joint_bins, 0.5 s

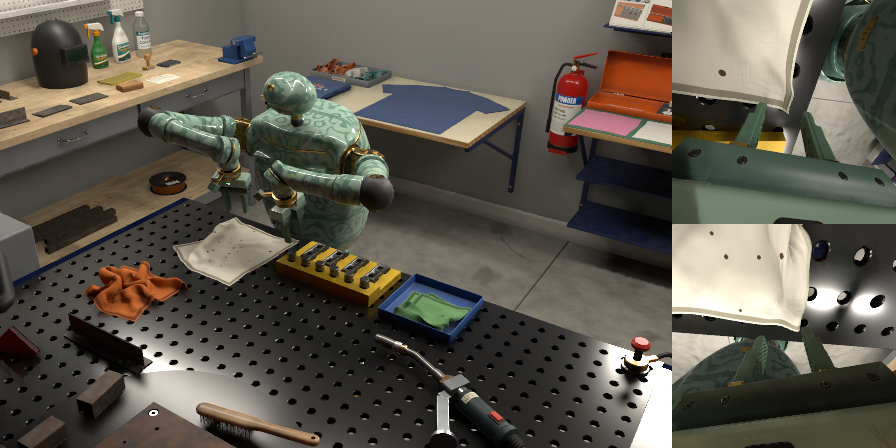R joints 128 28 -96 127 -92 100 -135, 350 -82 63, -20 -3 -98, 32 -94 -4, 45. L joints 122 40 -96 131 148 -103 31, 349 134 40, -26 0 -97, -97 1 26, 45. Torso joints 171. Base. Camera 1786 1235 1026, -74 -49 -47, -56 83 1

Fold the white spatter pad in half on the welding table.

138 145 131 126 124 133 171 124 139 125 137 120 133 117 133 125 129 128 128 128
